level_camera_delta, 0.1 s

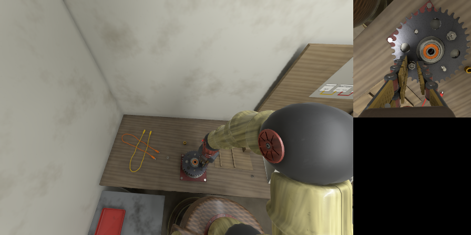R 158 836 261, 0 100 0, -75 0 66, 19. Base. Camera 976, 0 82 57, 100 0 0

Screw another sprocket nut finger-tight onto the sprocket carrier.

R499501500500450500481 B500500500
